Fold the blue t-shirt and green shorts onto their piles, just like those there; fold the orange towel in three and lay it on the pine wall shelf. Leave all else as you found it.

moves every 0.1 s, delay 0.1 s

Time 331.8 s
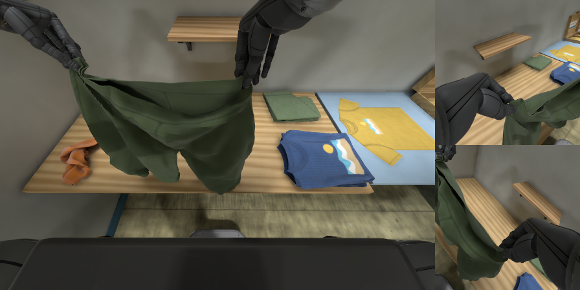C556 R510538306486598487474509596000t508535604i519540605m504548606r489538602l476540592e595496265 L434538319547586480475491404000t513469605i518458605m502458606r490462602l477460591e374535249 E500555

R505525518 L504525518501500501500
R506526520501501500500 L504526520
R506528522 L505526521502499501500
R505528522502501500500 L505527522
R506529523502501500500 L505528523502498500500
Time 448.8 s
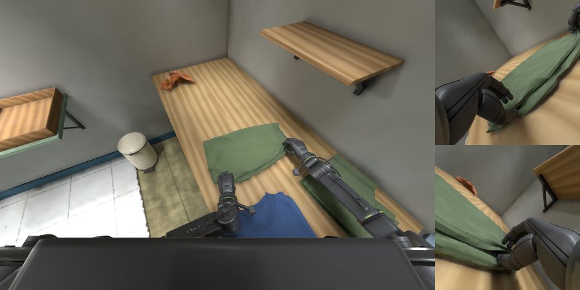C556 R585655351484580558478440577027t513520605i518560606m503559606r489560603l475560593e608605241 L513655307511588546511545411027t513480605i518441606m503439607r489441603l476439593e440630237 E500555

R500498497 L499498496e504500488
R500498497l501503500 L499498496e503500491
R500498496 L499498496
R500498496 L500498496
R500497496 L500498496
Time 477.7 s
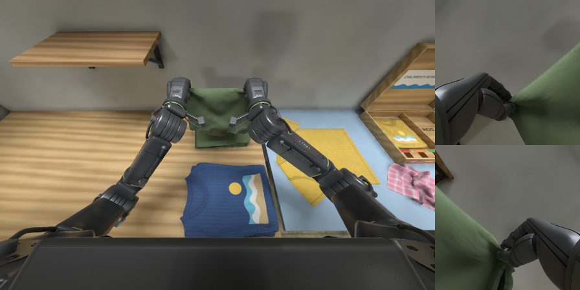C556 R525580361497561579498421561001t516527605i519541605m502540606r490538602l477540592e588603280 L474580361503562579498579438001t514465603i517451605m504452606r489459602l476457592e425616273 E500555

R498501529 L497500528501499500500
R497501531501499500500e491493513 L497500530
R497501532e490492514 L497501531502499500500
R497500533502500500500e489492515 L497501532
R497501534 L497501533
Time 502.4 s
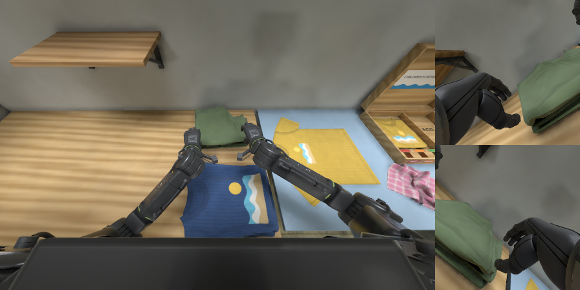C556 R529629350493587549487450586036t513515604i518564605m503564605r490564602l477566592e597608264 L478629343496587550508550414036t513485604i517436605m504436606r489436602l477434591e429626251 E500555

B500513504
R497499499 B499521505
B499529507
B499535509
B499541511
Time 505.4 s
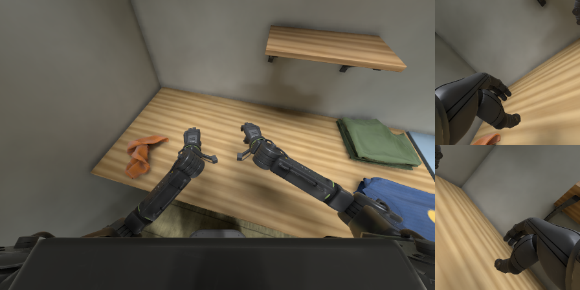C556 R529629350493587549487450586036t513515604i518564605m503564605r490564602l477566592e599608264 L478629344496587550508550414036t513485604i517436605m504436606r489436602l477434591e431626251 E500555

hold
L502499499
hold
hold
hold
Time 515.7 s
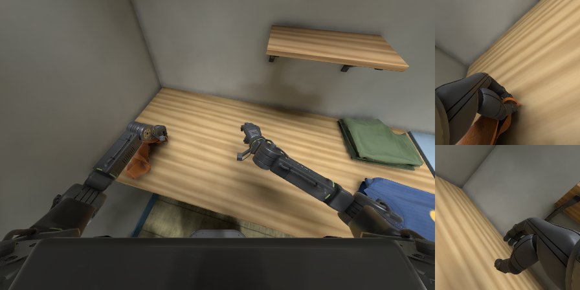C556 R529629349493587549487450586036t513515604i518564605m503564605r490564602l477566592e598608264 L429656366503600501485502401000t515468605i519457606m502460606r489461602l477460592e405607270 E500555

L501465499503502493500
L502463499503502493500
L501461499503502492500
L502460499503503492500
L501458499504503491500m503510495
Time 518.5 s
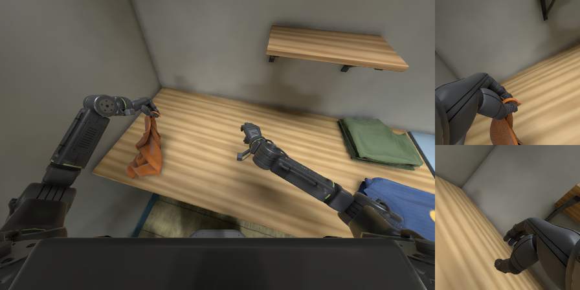C556 R529629349493587549487450586036t513515604i518564605m503564605r490564602l477566592e598608264 L433611366538591512475523406000t516468605i519457606m502460606r489461602l477460592e394597269 E500555

L508450498506507487500
L509450498506507488500
L510450498505507489500
L511450498505507490500
L511450498505507491500
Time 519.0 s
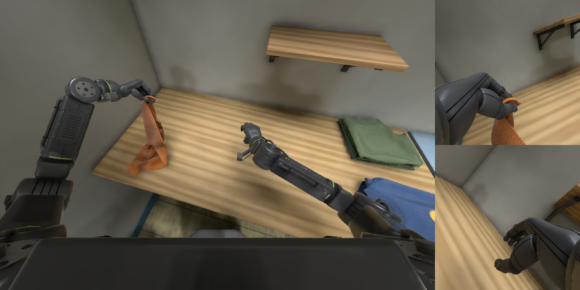C556 R529629350493587549487450586036t513515604i518564605m503564605r490564602l477566592e598608264 L437591365555582515471535411000t516468605i519457606m502460606r489461602l477460592e394594272 E500555

L512450498505508491500
L512451498505507491500
L512452498505507491500
L513453498505507491500
L513453498505507492500
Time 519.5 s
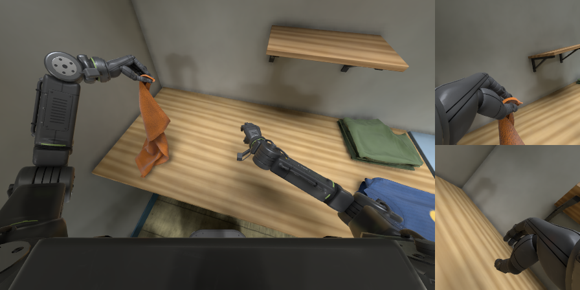C556 R529629349493587549487450586036t513515604i518564605m503564605r490564602l477566592e598608264 L442570365566574514467545417000t516468604i519457606m502460606r489461602l477460592e396590279 E500555

L513455498504507492500
L514456498504506492500
L514457498504506492500
L514458498504506493500
L514460498504506493500
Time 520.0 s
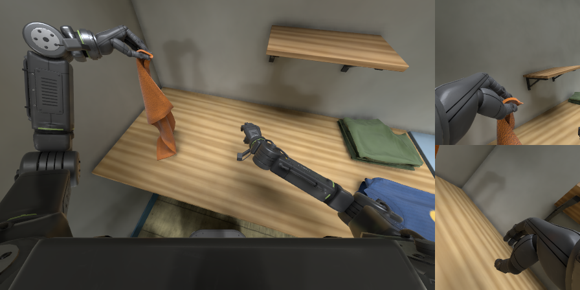C556 R529629349493587549487450586036t513515604i518564605m503564605r490564602l477566592e598608264 L448551365576565511465554423000t516468604i519457606m502460606r489461602l477460592e400584287 E500555

L513462498504506493500
L513464498504505493500e507484513
L513465498504505494500e503482510
L512468498504504494500e503482510
L511469498503504494500
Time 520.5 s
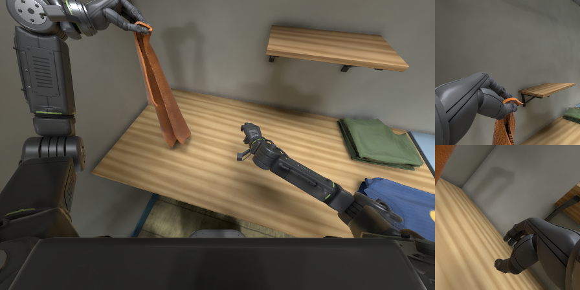C556 R529629349493587549487450586036t513515604i518564605m503564605r490564602l477566592e598608264 L453535364582556508465561429000t516467604i519457606m502460606r489461602l477460592e403578293 E500555

L511471499503504494500
L511474498503504495500
L508482499
hold
hold
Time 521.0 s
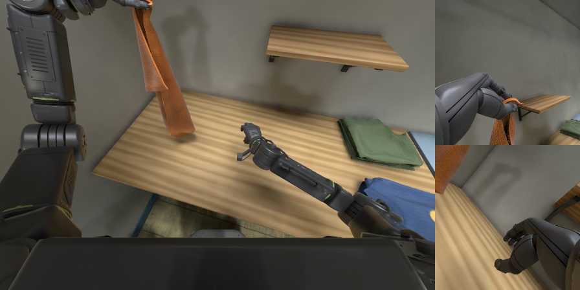C556 R529629349493587549487450586036t513515604i518564605m503564605r490564602l477566592e598608264 L458524364586550505465567434000t516467604i519457606m502460606r489461602l477460592e406572297 E500555

L500499498
hold
hold
hold
hold
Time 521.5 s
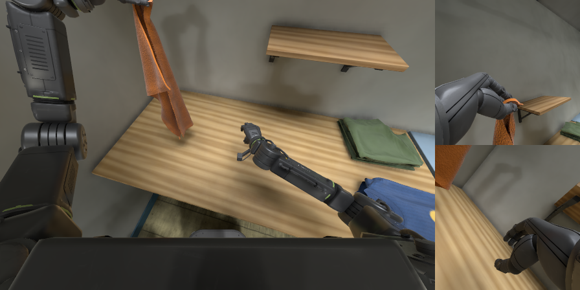C556 R529629349493587549487450586036t513515604i518564605m503564605r490564602l477566592e598608264 L458523364587550505465567434000t516467604i519457606m502460606r489461602l477460592e407572297 E500555

L501500498
hold
hold
hold
hold
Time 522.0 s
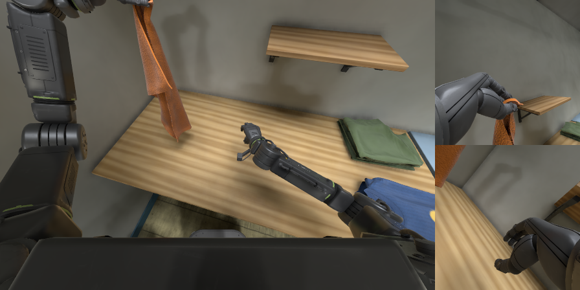C556 R529629349493587549487450586036t513515604i518564605m503564605r490564602l477566592e598608264 L458523364587550505466567434000t516467604i519457606m502460606r489461602l477460592e407572297 E500555

hold
hold
hold
hold
hold
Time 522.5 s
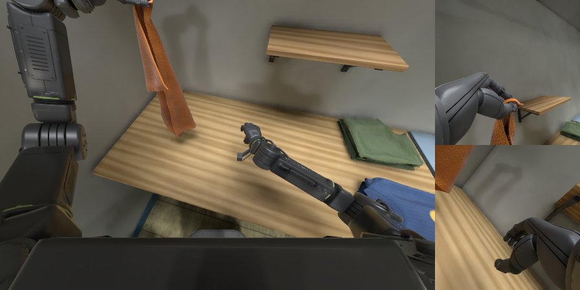C556 R529629349493587549487450586036t513515604i518564605m503564605r490564602l477566592e598608264 L458524364587550505465567434000t516467604i519457606m502460606r489461602l477460592e407572297 E500555

hold
hold
hold
hold
hold
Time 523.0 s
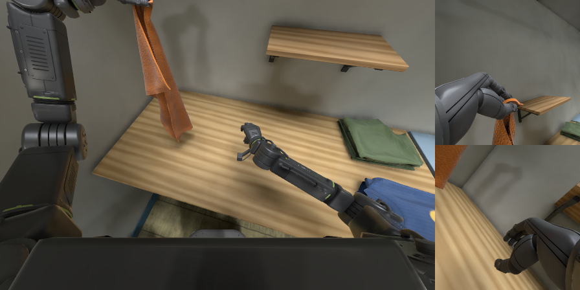C556 R529629349493587549487450586036t513515604i518564605m503564605r490564602l477566592e598608264 L458523364587550505465567434000t516467604i519457606m502460606r489461602l477460592e407572297 E500555

hold
hold
hold
hold
hold
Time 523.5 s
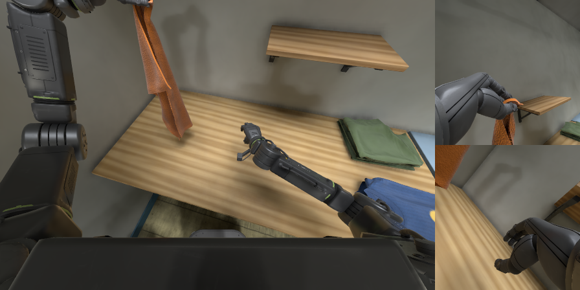C556 R529629349493587549487450586036t513515604i518564605m503564605r490564602l477566592e598608264 L458523364587550505465567434000t516467604i519457606m502460606r489461602l477460592e407572297 E500555

hold
hold
hold
hold
hold
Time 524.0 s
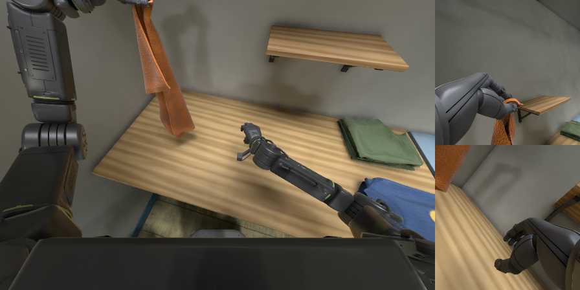C556 R529629349493587549487450586036t513515604i518564605m503564605r490564602l477566592e598608264 L458523364587550505465567434000t516467604i519457606m502460606r489461602l477460592e407572297 E500555

hold
hold
hold
hold
hold
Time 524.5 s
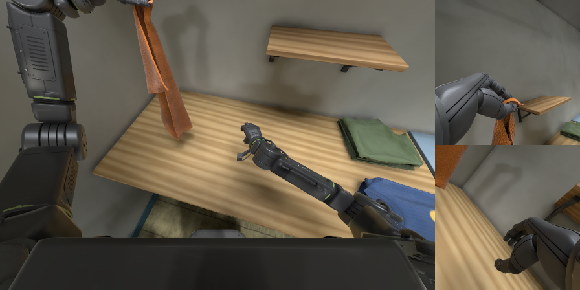C556 R529629349493587549487450586036t513515604i518564605m503564605r490564602l477566592e598608264 L458523364587550505465567434000t516467604i519457606m502460606r489461602l477460592e407572297 E500555

hold
hold
hold
hold
hold
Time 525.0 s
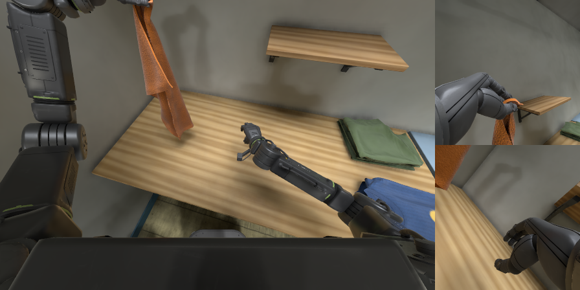C556 R529629349493587549487450586036t513515604i518564605m503564605r490564602l477566592e598608264 L458523364587550505465567434000t516467604i519457606m502460606r489461602l477460592e407572297 E500555

hold
hold
hold
hold
hold
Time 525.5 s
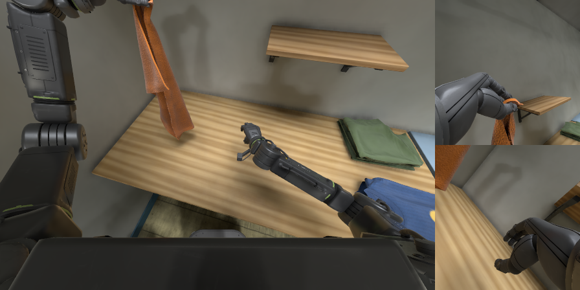C556 R529629349493587549487450586036t513515604i518564605m503564605r490564602l477566592e598608264 L458523364587550505465567434000t516467604i519457606m502460606r489461602l477460592e407572297 E500555

hold
hold
hold
hold
hold
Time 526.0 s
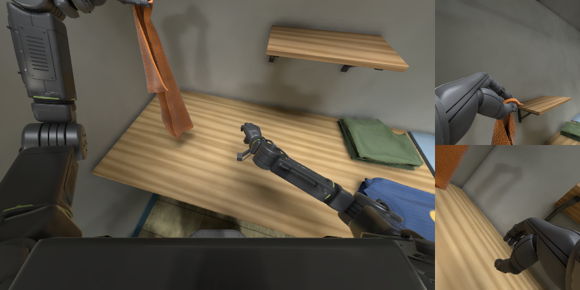C556 R529629349493587549487450586036t513515604i518564605m503564605r490564602l477566592e598608264 L458523364587550505465567434000t516467604i519457606m502460606r489461602l477460592e407572297 E500555

hold
hold
hold
hold
hold
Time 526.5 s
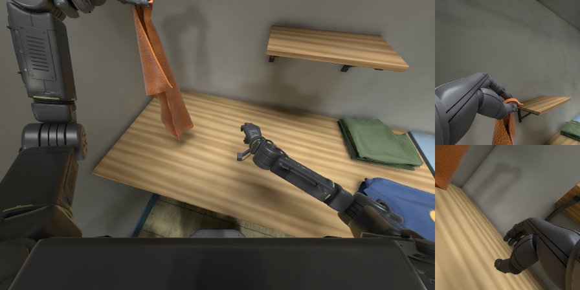C556 R529629349493587549487450586036t513515604i518564605m503564605r490564602l477566592e598608264 L458523364587550505465567434000t516467604i519457606m502460606r489461602l477460592e407572297 E500555

hold
hold
hold
hold
hold
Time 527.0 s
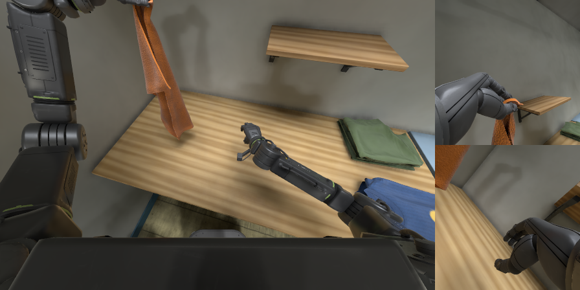C556 R529629349493587549487450586036t513515604i518564605m503564605r490564602l477566592e598608264 L458523364587550505465567434000t516467604i519457606m502460606r489461602l477460592e407572297 E500555

hold
hold
hold
R500496497500501504500t500497500i500503500m500503500r500503500l500503500 L505499498500499500500
R500493495500503508500t500493500i500507500m500507500r500507500l500505500 L509499497500497500500
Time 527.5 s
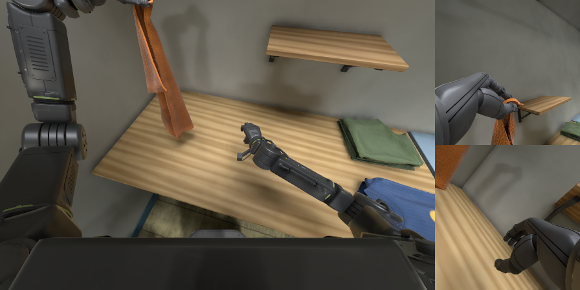C556 R529629349493587549487450586036t513515604i518564605m503564605r490564602l477566592e598608264 L458523364587550505466567434000t516467604i519457606m502460606r489461602l477460592e407572297 E500555

R501490494500504512500 L513499497500495500500
R501488493500504514500l500504500 L515499496500494500500
R501488493500505515500 L516500496500494500500
R500487492500505516500 L517500496500493500500
R500486492500506517500 L517500496500493500500
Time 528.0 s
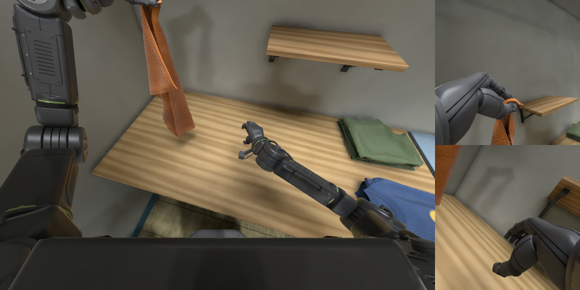C556 R529625347480584550501449586050t512508604i518571605m503570605r490571602l477573592e598609260 L464524364586550511470567432000t516467604i519457606m502460606r489461602l477460592e406574297 E500555

R499485491499506519500 L518500496501493500500
R500485490499506520500 L519500495501493500500
R500484490500506520500e499505488 L519501495501492499500
R500484490500506520500 L519502495500491499500
R500484489500507521500 L519502495500491500500
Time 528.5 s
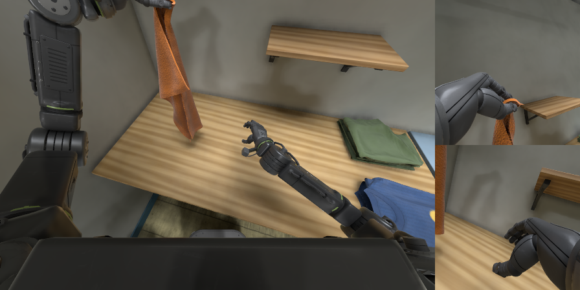C556 R528619344462577551522453586050t512508604i518571605m503570605r490571602l477573592e598611255 L471524363584549521478567429000t516467604i519457606m502460606r489461602l477460592e406576296 E500555

R499484489499507522500 L520502495500491500500
R499483489500507522500 L519502495500492500500
R499483489500507522500 L519503495500492500500m503510494
R500484490500507521500e490510485 L518503495500492500500
R499484490499507521500e489510486 L517505496500492500500e505503502
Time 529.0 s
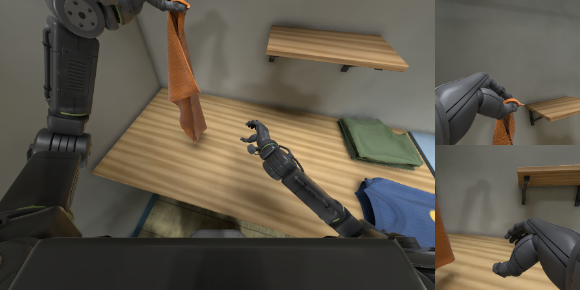C556 R527612340445563555543464583050t512508604i518571605m503570605r490571602l477573592e595615248 L479526362581550531487567427000t516467604i519457606m502460607r489461602l477460592e407577296 E500555

R499485490499507521500e488510486 L516507496500492500500
R499485490500507521500 L516510495500492500500
R499486490500506520500 L515512495500493500500
R499486490500506518500 L514515495500493500500
R499487491500506517500 L512516496500494500500
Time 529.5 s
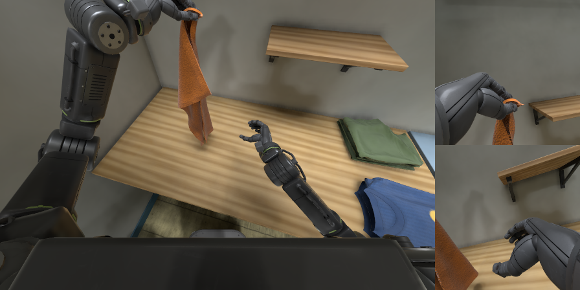C556 R526605336434545561559481578050t512508604i518571605m503570605r490571602l477573592e590620242 L486530361577550540496567426000t516467604i519457606m502460607r489461602l477460592e410580297 E500555

R498488491500505516500 L511516496501494500500
R498489492500505516500 L510516497500495500500
R498489493500504515500 L510515497500495500500
R499491493499504513500e487506493 L509514497500496500500
R500493495
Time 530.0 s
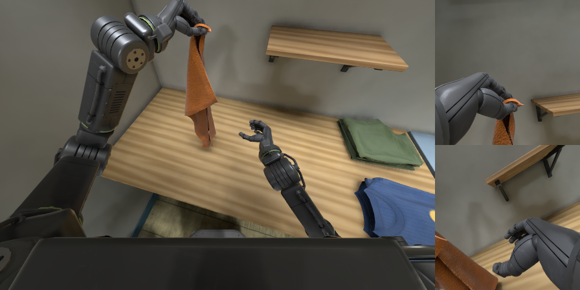C556 R526600333430530565568496574050t512508604i518571605m503570605r490571602l477573592e583624236 L490536360574549546502567426000t516467604i519457606m502460607r489461602l477460592e414586296 E500555

R500496497500502504500 L503505498
hold
hold
hold
hold
